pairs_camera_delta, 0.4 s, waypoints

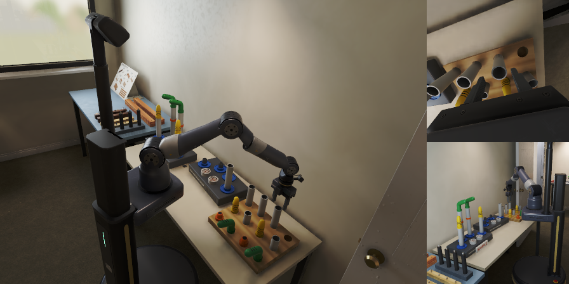R 324 301 1350, -9 87 49, 59 44 -67, 59. Base. Camera 1085, 8 -87 -49

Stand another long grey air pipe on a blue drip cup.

position x=-6 y=+51 z=+26 | base forward=+0 left=+0 turn_left=+0.0
